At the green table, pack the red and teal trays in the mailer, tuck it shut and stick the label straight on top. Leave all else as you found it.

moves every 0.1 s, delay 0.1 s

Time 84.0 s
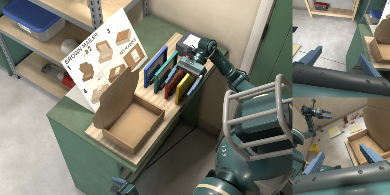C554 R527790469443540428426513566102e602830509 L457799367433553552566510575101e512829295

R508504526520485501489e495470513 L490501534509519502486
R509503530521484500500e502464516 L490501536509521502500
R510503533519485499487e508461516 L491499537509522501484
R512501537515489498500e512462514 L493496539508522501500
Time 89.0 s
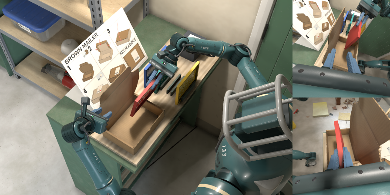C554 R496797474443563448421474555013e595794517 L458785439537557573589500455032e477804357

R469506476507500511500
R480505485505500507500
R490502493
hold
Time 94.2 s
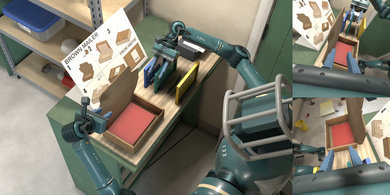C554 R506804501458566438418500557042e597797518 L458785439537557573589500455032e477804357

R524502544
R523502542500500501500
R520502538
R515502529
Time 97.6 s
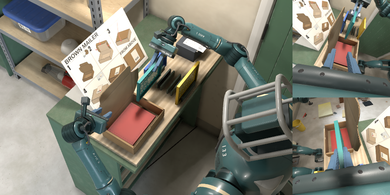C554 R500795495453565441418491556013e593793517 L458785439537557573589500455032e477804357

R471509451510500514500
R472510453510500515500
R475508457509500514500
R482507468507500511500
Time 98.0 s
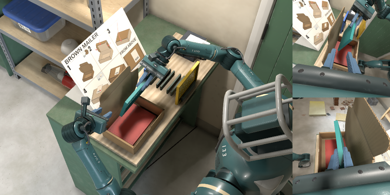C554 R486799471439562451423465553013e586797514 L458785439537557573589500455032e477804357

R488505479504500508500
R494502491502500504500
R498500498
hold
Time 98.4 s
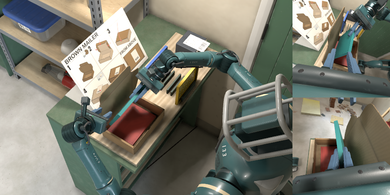C554 R481800463433558454426455550013e584798512 L458785439537557573589500455032e477804357

hold
R500500500
hold
R500503500
R499508501
R499515502500500501500
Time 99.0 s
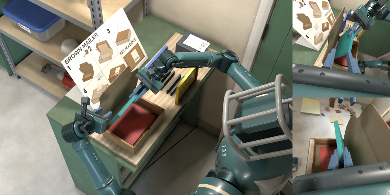C554 R481801463433559454426455550013e584799512 L458785439537557573589500455032e477804357

R498523502e506508502
R498527502501500501500e505510501
R498525501
R499520501
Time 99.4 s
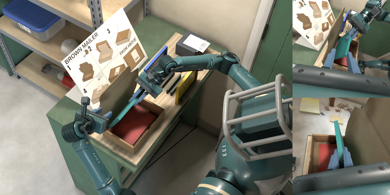C554 R480811464432558455427453550013e586804513 L458785439537557573589500455032e477804357

R500512501
R500506501500500500510
R500502500501500500500
R503504499503501499510
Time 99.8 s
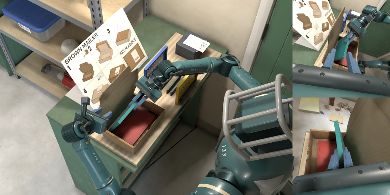C554 R480815464432558455427453550016e586805513 L458785439537557573589500455032e477804357

R508507498507504498500
R513512497511506496506
R516517495514508495500
R516521494515509494507
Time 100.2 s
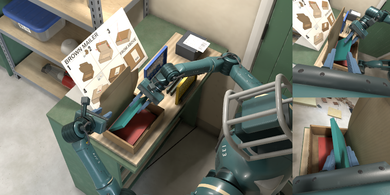C554 R483819464432564464428451549032e587803514 L458785439537557573589500455032e477804357

R514522495514509494500
R510521497511507494511
R507519499508506495500
R503515500505504495513
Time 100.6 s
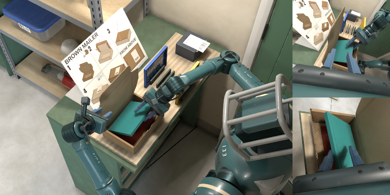C554 R489828462435574486430447547048e585800513 L458785439537557573589500455032e477804357

R501512501503503494500
R499511502499502491511
R498510502494501487500
R499509501491500484500
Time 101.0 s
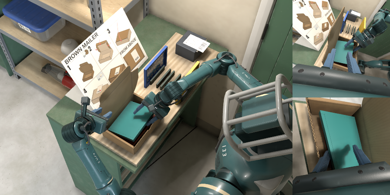C554 R489833462441581493428452549070e582800511 L458785439537557573589500455032e477804357

R500502501491500485500
R501487499489499489495
R502470498486498495500
R502461498485498499493
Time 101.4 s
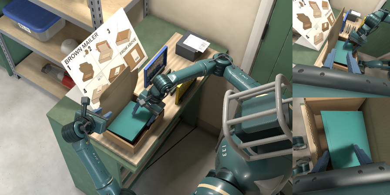C554 R489833462460589480419476554067e577799509 L458785439537557573589500455032e477804357

R502462499486498501500
R501472498490498502500
R500487500
R500497500
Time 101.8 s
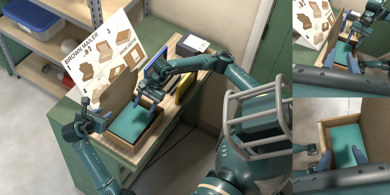C554 R490818461460584462418486555060e579797510 L458785439537557573589500455032e477804357

hold
hold
R502496505497501501500
R505490512494501501491
R508482523489502501500
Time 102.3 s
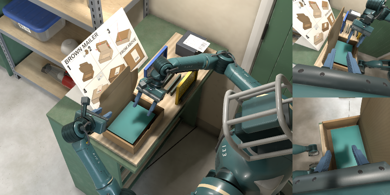C554 R490817462460582460418487556060e580797510 L458785439537557573589500455032e477804357

R510476530485503502485
R511475538484504503500
R510478542485505503500
R507485547489507504500
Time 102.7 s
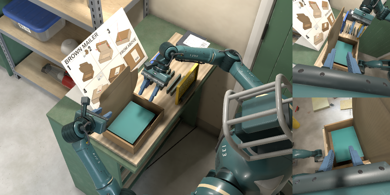C554 R495808474455572447421495561043e588799514 L458785439537557573589500455032e477804357

R504493549492509504493
R502498550494509504500
R501501546495509504500
R501501536497507503500
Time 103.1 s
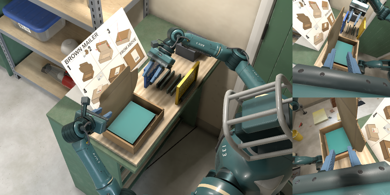C554 R497804495445561443428500570036e596801517 L458785439537557573589500455032e477804357

R501501523498505502500
R500500511
hold
hold
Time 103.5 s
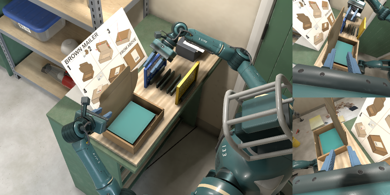C554 R497804506439557446434501575036e599802518 L458785439537557573589500455032e477804357

hold
R490502506 L493501505
R478504512 L486503510
R467506518 L480505517
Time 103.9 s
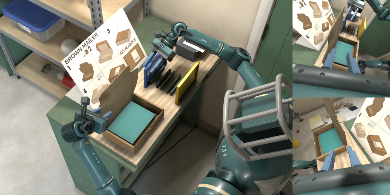C554 R496804507439557446434500575036e597801517 L457785440537557573589500455032e477803358

R463506519 L480505524500501500495
R470504509501501501500 L495505533500503500500
R480503498 L512504539500506500494
R489501492 L521502538500506501500
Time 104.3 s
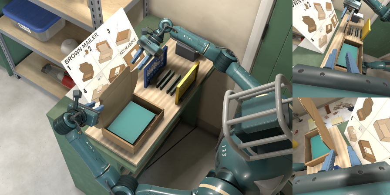C554 R482806513439557445434500575036e581797511 L451787450539557572588500452027e478797368

R492500490500500500500 L520502532500506501500
R495500490 L515501523500504500500
R496500493 L510501515500502500500
R498500497 L505500507500501500500
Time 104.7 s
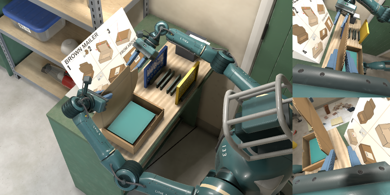C554 R478807509439557446434500575036e578797510 L459788463545557568583500445022e481793379

hold
hold
L500500500500500500478
hold
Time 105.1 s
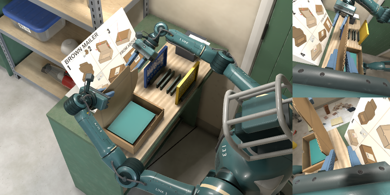C554 R478807509438557446434500575036e578797509 L461788465546557568583500444022e482793380

hold
hold
hold
hold
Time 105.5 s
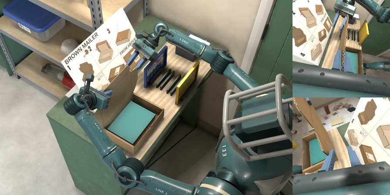C554 R478807509438557446434500575036e578797509 L461788465546557568583500444003e482793380

R501500499
R504500495500498500500
R508500489500495500500
R510500483500491500500
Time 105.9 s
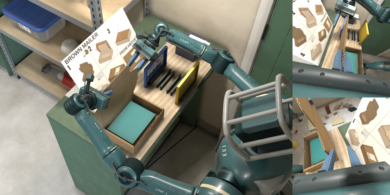C554 R479807507440557445432500574036e579797510 L461788465546557568583500444002e482792380

R509500478500488500500
R504500475500487500500
R497500472499487500500
R491500473499490500500
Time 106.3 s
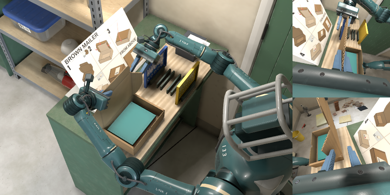C554 R482807499449558436421500562036e578798509 L460788465547558567582500443002e482792380

R488500475500494500495
R486500478
R485499479500500500491
R487500484
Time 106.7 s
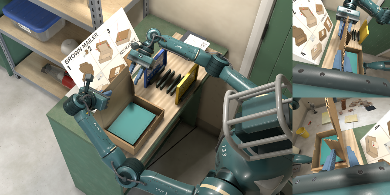C554 R478807490455558432417500555027e572797505 L460788465546558568583500444002e482792380

R490500490500501501493
R493500493
R496500497
R498500499 L501500501
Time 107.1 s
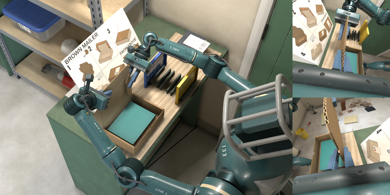C554 R474806486454558432417500555016e569797503 L460788465545558568583500444002e482792380

hold
R499500500
R499500500500500500484
hold
hold
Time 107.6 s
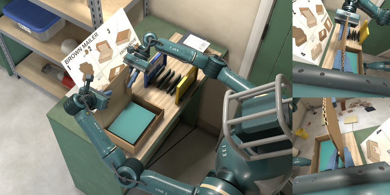C554 R474807485454558432417500555013e569797503 L460788465546558568583500444002e482792380

hold
L500500500500499500514
hold
hold
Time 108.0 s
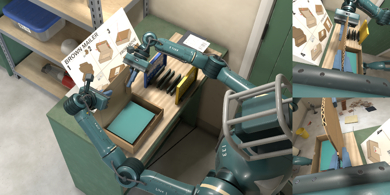C554 R474807485455558432416500555007e569797503 L460788465546557568583500444003e482792380

L500500500500500500500
L498500498500500500504
R500501500 L492499488500498500500
R500503500 L483498475500495500506
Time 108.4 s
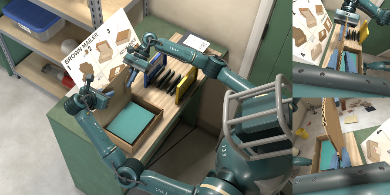C554 R474807485455558432417500555007e569797503 L460788465546557568583500444020e482793380

L475498464500493500500
R499504500 L470499461500492500508
L462504471500490500500
L457510484500490500500
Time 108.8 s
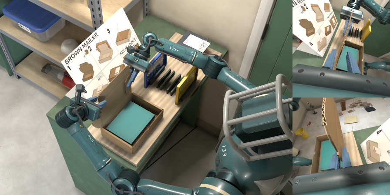C554 R474807485454557432417499555007e569797503 L451787452539557572588501452034e478795369

L466525493499491500500
L480538496499493500500
L494542496500496500500
L505536495500499500500e501534486
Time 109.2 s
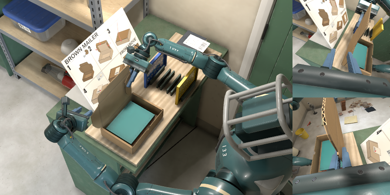C554 R474807485454557432417499555007e569797503 L437797447529558576593500464034e478797366

L515522494500504500500
L522509496500509500500
L526503502500513500500
L527503510500514500500
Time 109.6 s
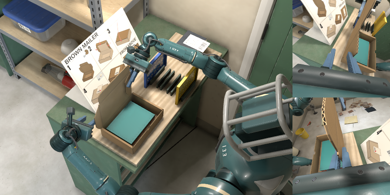C554 R474807485455557431416499554007e569797503 L442806444532557575592501460034e478807361

L524502517500512499500
L520502521499509500500
L517502523
R499505500 L515500523500501500489
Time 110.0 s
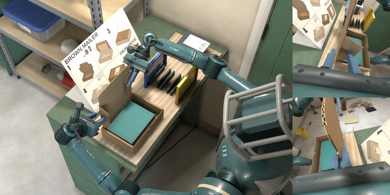C554 R474807485455557432416499555007e569797503 L451807449545558568584500445034e479806367

R500505499500500499500 L511499519
L507499514500500500483
L505500510
L503500507
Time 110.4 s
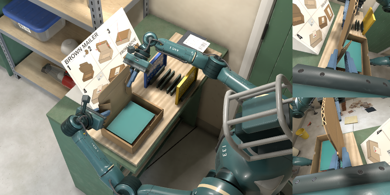C554 R474807486455557431416500555007e569797503 L456807456545558568583500444016e480806371

L502500505
hold
hold
L501500502501500499492
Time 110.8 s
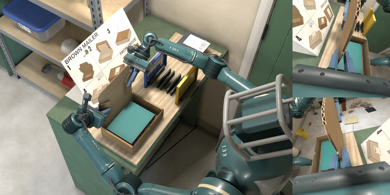C554 R474807486455557431416500555007e569797503 L456807458545558568583500444016e480806372

L500500501501500499492
L500500501500500500492
hold
hold
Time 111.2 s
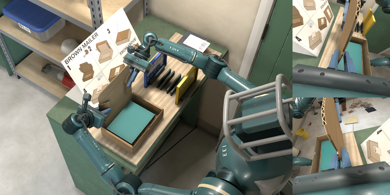C554 R474807486455557431416500555007e569797503 L456807458546557568583500444016e480806372

L500500501500500500492
hold
hold
hold
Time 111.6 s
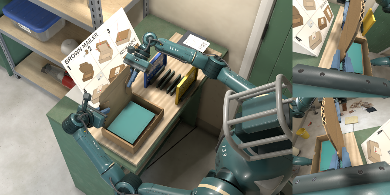C554 R475807485455557431416500554007e569797503 L456807458546557568583500444008e480806372

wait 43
R500500500500500500500
hold
hold
hold
R499500500500501500513
hold
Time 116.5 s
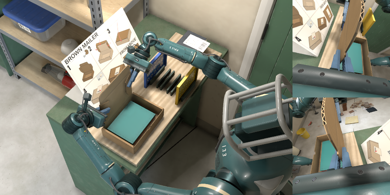C554 R475807486455557431416500554007e569797503 L456807458546557568582500443008e480806372

hold
R500501500500500500500
R501501501500500500504
R504502503500501499500 L500502500
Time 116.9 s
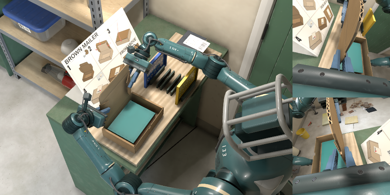C554 R475807486455557431416500554024e569797503 L456807458546557568583500444008e480806372

R508501508500501499507 L500503500
R512500516 L499504500500499500500
R514495523500501500507 L499505500
R512487528
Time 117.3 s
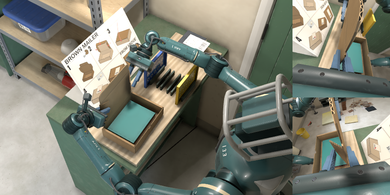C554 R478807489455557431416500555031e571798505 L456807458545557568583501444008e480807372

R505477528501504500500
R494466523501509499500
R485460517502514498500
R478459510502517498500
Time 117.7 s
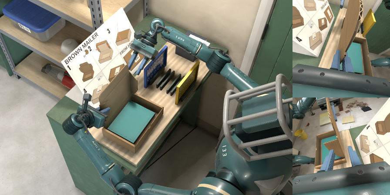C554 R480797500451558435421500561038e572790505 L456807458545557569583501445008e480807371

R475464502502516498500
R471473486502512499500
R467483470502507499500
R467493460
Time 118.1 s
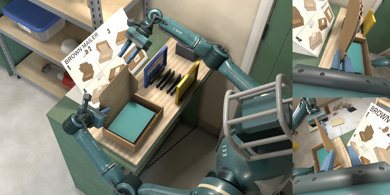C554 R470782500440561449435500576038e566778499 L456807458545557569583501445008e480807371

R469498455501501499500
R472500453501500499500
R477500453501497498500
R487502456502493498500
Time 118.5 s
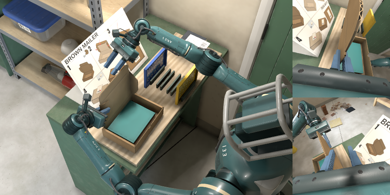C554 R457780481439563451437500578038e557774487 L456807458545556569583501444008e480807371

R499504462503489498500
R509510472504485497500
R512516478504484496500
R511524482502486495500
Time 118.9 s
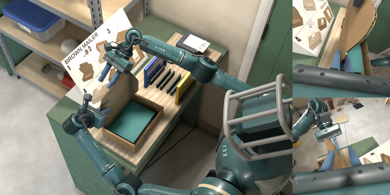C554 R456781466449567446426499568038e551771476 L457807458546557568583501444008e480807371

R507530487500489494500
R504529492498494494500
R501521495498497495500 L498504502499499499512
R501514501
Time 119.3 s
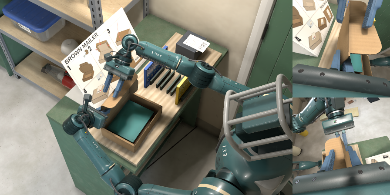C554 R460790460463570439417505555038e549772471 L457807458546557569583501444008e480807371

hold
hold
L499500498500499500505
L498498491
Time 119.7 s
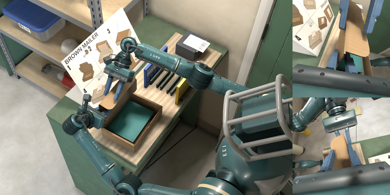C554 R461792460466570438416507554039e548773470 L456808458546557568583500444025e480807371

L494497482500500500507
L488498474
L488501469
L500508468503500498500
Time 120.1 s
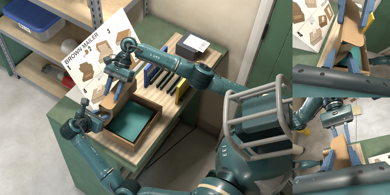C554 R461792460466570438416507554039e548773470 L454807451545557568583500445032e479808367

L515515470505500496500
L530522473507500495500
L538525478508500495500
L538528484508500494500
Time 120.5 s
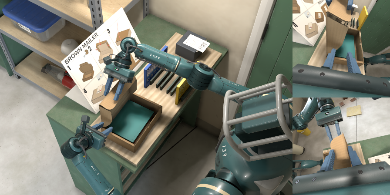C554 R461792459466570438416507554039e548773470 L459813438547550572584500445032e481820351

L532529491507501495500
L524529498506501496500e520529486
Re501503504 L515527501504500497500
L507522501
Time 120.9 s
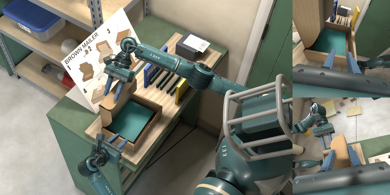C554 R461792460466570438416507554039e548773470 L473825434550540577583501445032e490835339

L502515501
L501515501
hold
hold
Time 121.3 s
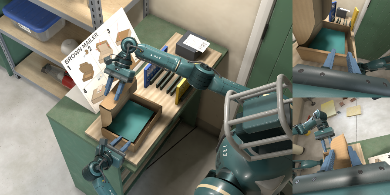C554 R461792459465570438416507554039e548773471 L474829434551535579584502445033e493838338

L500506502496498499500
L500499503496496499500
L500499505
L501501506498499500500
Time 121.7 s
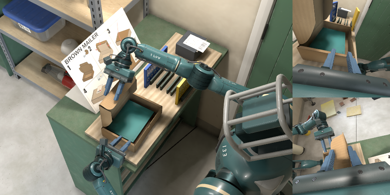C554 R461793459466570438416507554039e548773471 L474829434549536580585501448032e493838337

L501507504
L501511501
R503505500499499499500e505511518 L501512501
R508510497499498497500
